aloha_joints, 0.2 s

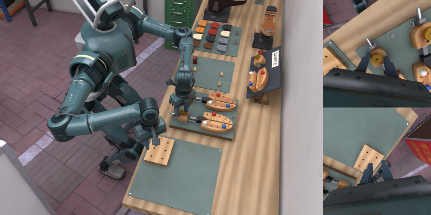R joints 120 78 -108 108 -80 99 -108, 393 -396 130, 0 0 -100, -67 -74 0, 26. L joints 91 -10 -89 67 91 -91 -142, 440 -131 57, 0 0 -100, 63 78 0, 40. Torso joints 260. Base. Camera 651 -991 1058, -23 63 -74, 94 33 -1
[1.589, -0.173, -1.548, 1.163, 1.584, -1.597, -2.482, 0.37, 2.103, 1.354, -1.893, 1.884, -1.403, 1.725, -1.884, 0.23, 0.260, 0.000, 0.000, 0.000]

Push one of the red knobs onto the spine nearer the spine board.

[1.594, -0.173, -1.544, 1.163, 1.587, -1.601, -2.485, 0.38, 2.103, 1.354, -1.893, 1.885, -1.403, 1.725, -1.884, 0.23, 0.260, 0.000, 0.000, 0.000]
